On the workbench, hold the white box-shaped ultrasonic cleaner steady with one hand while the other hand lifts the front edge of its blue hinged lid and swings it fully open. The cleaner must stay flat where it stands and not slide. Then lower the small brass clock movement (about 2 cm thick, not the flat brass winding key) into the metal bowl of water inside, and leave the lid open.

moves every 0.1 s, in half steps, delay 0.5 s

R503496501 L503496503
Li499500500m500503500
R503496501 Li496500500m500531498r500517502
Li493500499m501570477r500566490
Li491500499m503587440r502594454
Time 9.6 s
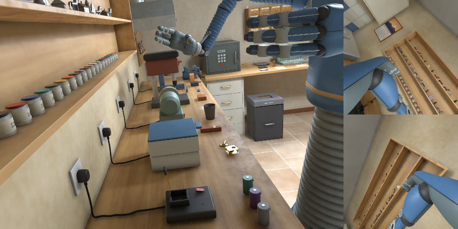C519 R502511622480484403413458525154t526483696i537667699m507668700r478668694e610460689 L559504423421496561561503579154t526517696i537333699m507332700r478331694e648413432

Lm503564432r504581417
Lm503528450r504539425
hold
Lm500502490r500500488
Lm500500493r500500497
hold
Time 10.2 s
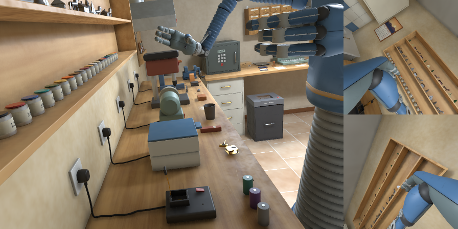C519 R502511622480484403413458525154t526483696i537667699m507668700r478668694e610460689 L560504424421496561561503579117t526518696i529333698m509416659r479415667e648413432

hold
Rt500498500i500502499
Rt501490496i500512494m500506496r500503499
Rt497480490i500523486m500512491r500510493
Rt502473483i500531478m500527482r500523484
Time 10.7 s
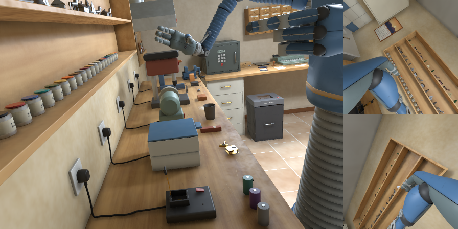C519 R502511622480484403413458525154t526483696i537667699m507668700r478668694e610460689 L559504424421496561561503579110t526518696i527333697m510430621r482436607e648413432

Rt499476481i500525477m500528479r500527479
Rt498485486m500518485r500518485
Rt499494492m500509490r500508492
Rm500503496r500506494
hold
hold
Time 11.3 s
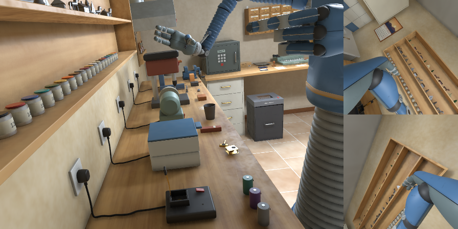C519 R502511622480484403413458525154t527458684i537691683m507687687r478684683e610460689 L559504424421496561561503579110t526518696i527333697m511430620r482436607e648413432

R502502495502500499500 L500504504500498500500t500498501i500507502
R501510487504500499500 L497512508499496498500t500490502i500517502
R500524472507498495500 L489530517499494496500t500489502i500518502
R497538458508498493500 L481544524498490494500t500489501i500513500
R494552440511496489500 L473566536497486493500t500489500i500512500
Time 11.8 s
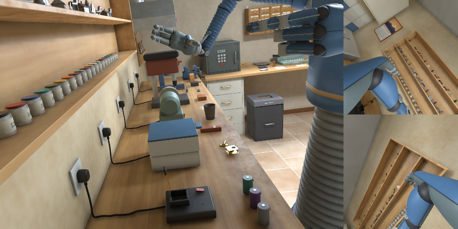C519 R502511622480484403413458525154t526449672i537700672m507701673r478701668e610460689 L559504424421496561561503579110t526518696i527333697m511430620r482436607e648413432

R492566422517496487500 L467582547498482490500t499490500i499512500e435550514
R492580405520496484500 L460600558497480486500t499490500i499513500e421560524
R489590393523496483500 L457612568496476484500t500490500i500512500e410570532
R490594384524494480500 L456620577495476482500t500490500i500512500e405578538
R489596380524494480500 L457624583497476482500t500491500i500512500e403584543
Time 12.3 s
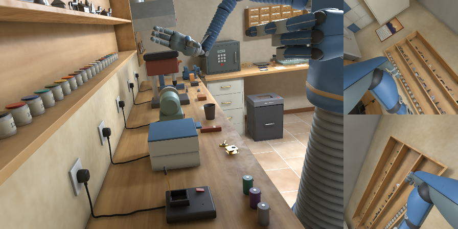C519 R502515618481488403411460523154t526449672i537700672m507701673r478702668e608461685 L557509426419498558558502581088t527505698i527353700m511430620r482436607e644416432

R489598380526494479500 L459624588497476482500t500491500i500505500e404590551
R488598378526496479500 L460622592497476482500t500491500i500504500e405592560
R489598380526496479500 L464622597497476482500t500490500i500502500e409596569
R489600380527496481500 L469622599497476482500t500490500
R487600381527496481500 L473620602497478482500t500499500i500504500
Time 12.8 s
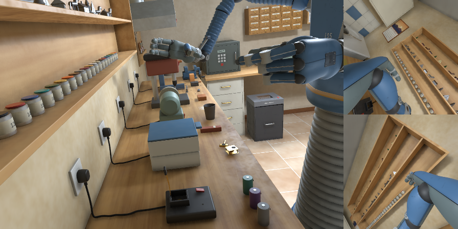C519 R499532600484501401407467515154t526449672i537700672m507701673r478702668e602463673 L549529435411505546546500589062t526489698i526373700m511430620r482436607e629429436

R485602382527496481500 L477618607497478482500t501490498i502514498m500500496r500499496
R484604384527498481500 L479616608497478482500t500500499i500501500m500499500r500499500
R482606385525498482500 L483616613497478482500t500489499i500507499m500500498r500500498
R483608389525498482500 L488614614497478482500t500501501i499492501m500500503r500501502e444604600
R480608392525498482500 L491612617497478482500e451604602
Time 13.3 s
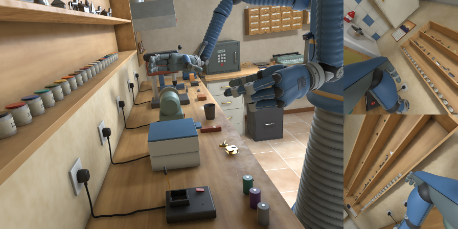C519 R497552577490518402403477506154t526449672i537700672m507701673r478702668e596467657 L540553451406515530530498595045t526475698i527378700m511430620r482436607e613447447

R481606398524500484500 L496612619497476482500m500500502
R480598407523500487500 L498608618497476482500i499498500
R483584421520502490500 L503604614497478482500
R487570437516502492500 L504594606498480484500
R491552454 L507580591499482485500
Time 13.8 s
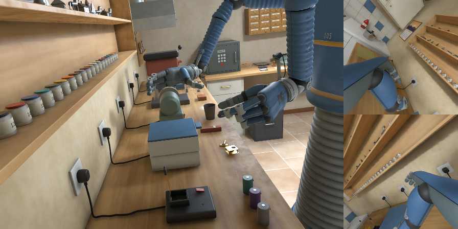C519 R494573556498533406401489499154t526449672i537700672m507701673r478702668e592476639 L536575470404526515514498599036t527469698i527383699m511430619r482436605e601466464

R495534470509504496500 L507566574499486487500
R498520484 L506548555498490490500
R499506492 L506532538500494494500
L505518524
L502506512501500497500
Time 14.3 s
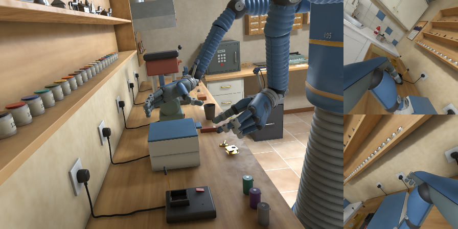C519 R490591540504544410400499495154t526449672i537700672m507701673r478702668e592488624 L535596489406535498498499600041t527472698i526379700m511430620r482436606e596485482

hold
L503498501
hold
hold
hold
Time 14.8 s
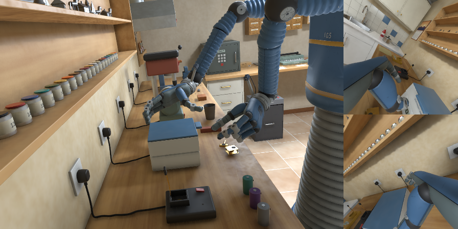C519 R489595537503547412400500496154t526449672i537700672m507701673r478702668e592490622 L536604498409540491491501600041t527472698i526379700m511430620r482436606e596492489

hold
L504494500
hold
hold
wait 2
R504508499 L492498501
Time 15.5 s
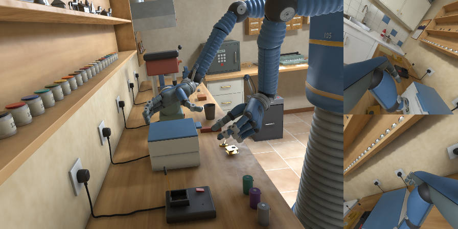C519 R489595537503547412400500497154t526449672i537700672m507701673r478702668e592490622 L536605498409541492491500600041t527472698i526379700m511430620r482436606e596492488

R502524495 L479500502
R498548488 L458504503
R495564481 L443508502
R495570476 L435508503
R498566473 L439506502
R500548478 L451502501
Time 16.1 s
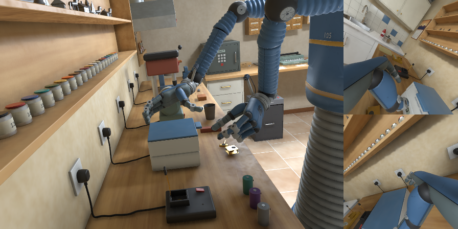C519 R489596536503547412400500496154t526449672i537700672m507701673r478702668e592491622 L535604499409540492491500600041t527472698i526379700m511430620r482436606e596492488

R504530481499504503500 L468498501
L483496500
hold
L498496501
hold
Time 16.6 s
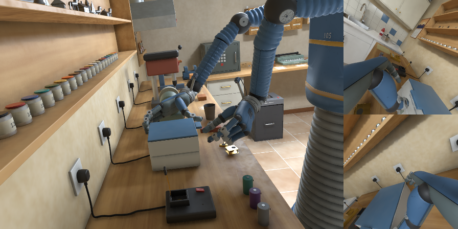C519 R488609532505547412400501495154t526449672i537700672m507701673r478702668e594507618 L524607499409540491491500600041t527472698i526379700m511430620r482436606e596494489

hold
hold
Rt500505503i500495505m500496505r500496504
Rt501508509i500487512m500488512r500488512
Rt500512511i500487512m500488512r500488512
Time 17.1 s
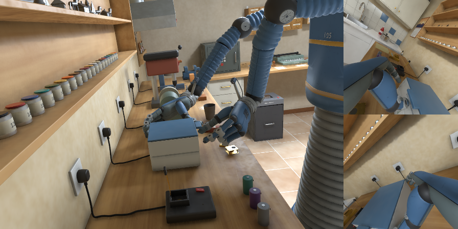C519 R487611531503547412400500496154t526449672i537700672m507701673r478702668e595510617 L522607499409541492491500600041t527472698i526379700m511430620r482436606e596493489

Rt500508508i500487511m500487511r500487511
Rt500498498i500500499m500487510r500487510
R508498499t501502499i500497501m500499499r500496503
Rt501506502i500496501m500500497
R512498498t501511505i500493503m500499496
R509496501
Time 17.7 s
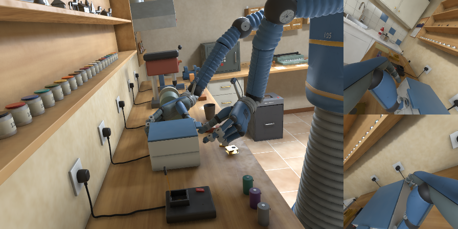C519 R487611531503547412400500497154t526455680i537691683m507690686r478689680e594510617 L522607499409541492491500600041t527472698i526379700m511430620r482436606e596493489

Rt501508506m500497501
Rr500499501
R508496499500502500500i500493504
R508496499500500500500t500505502i500493504m500496501
Rt500507503i500492505m500495502r500498501
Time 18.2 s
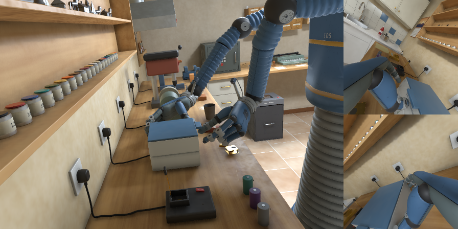C519 R487611531504547412400500496154t526458679i537690683m507689685r478685683e595511617 L522607499409541492491500600041t527472698i526379700m511430620r482436606e596493489

Ri500491505m500495503r500497502
hold
hold
hold
Rt500508504 L502488499
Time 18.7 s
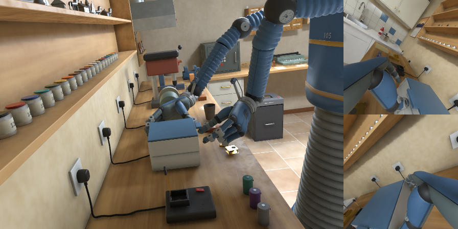C519 R487611531503547412400500496154t527462684i537688684m507687685r478684684e595511617 L522607499409541492491500600041t527472698i526379700m511430620r482436606e596493489

L502474499
L499448498
L495420498
L484392497
L471368498500500500500
L456356497
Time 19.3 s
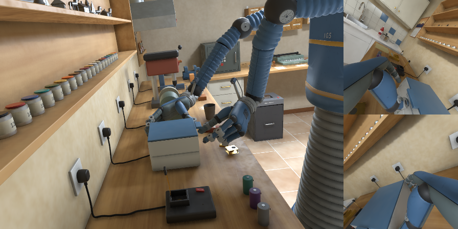C519 R487611531502547412400499497154t527462684i537688685m507687687r478681686e595511617 L522606499409541492491500600041t527472698i526379700m511430620r482436606e596493489

L442352499t501499500
L428356497
L418360497
L407368497501500502500
L396376497
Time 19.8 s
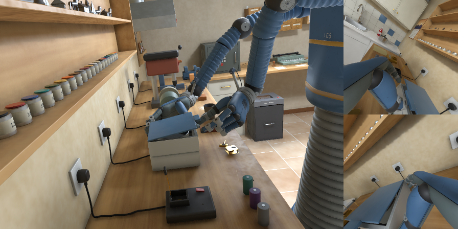C519 R487611531503547412400499497154t527463685i537688685m507687687r478681686e595511617 L519591499409541493492500600041t526472698i526379700m511430620r482436606e596477485

Rt500506502 L385390497t501500499
L376400496
L368416497
L366430495
L370448496
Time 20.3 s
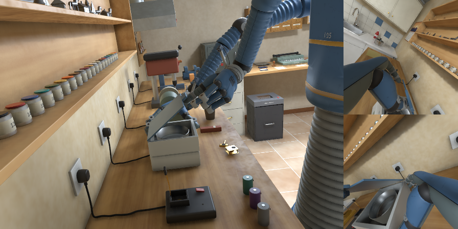C519 R487611531503547412400499497154t527463685i537688685m507687687r478681686e595511617 L505566498409541492492500600041t526471698i526379700m511430620r482436606e600459481

L383464495t501500501
L403476498
L425486499
L448492498
Rt498504502i500490505 L465496498
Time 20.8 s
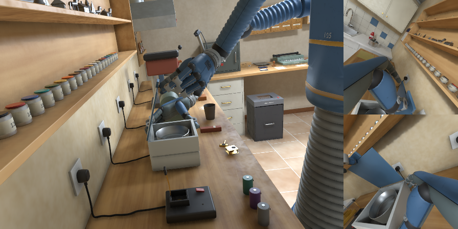C519 R487611531502547412400499497154t527464685i537688684m507687687r478681686e595511617 L481550497409542492491500600041t526471697i526379700m511430620r482436606e600458483

L480498499
L489500500
R510496498
hold
L502498499
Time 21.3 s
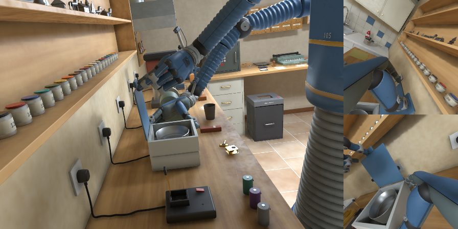C519 R487611531502547412400499497154t527464685i537688684m507687687r478681686e594510617 L464546497409541492491500600041t527471698i526379700m511430620r482436606e598464487

Lt500501500
hold
Lt500502500
hold
Lt499502500
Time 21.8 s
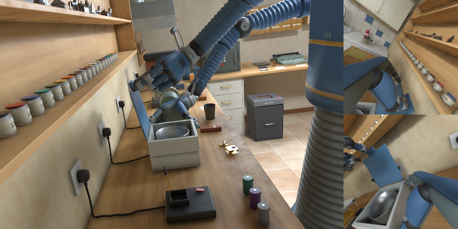C519 R487611531502547412400499497154t526464685i537688685m507687687r478681686e594510617 L461546497409541493492500600040t527471698i526379700m511430620r482436606e598465488

hold
hold
Lt500499500
hold
Lt500498500
Rt500504501m500495501
hold
hold
R507494502500500500500
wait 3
R509494501500500500500
L504496500
hold
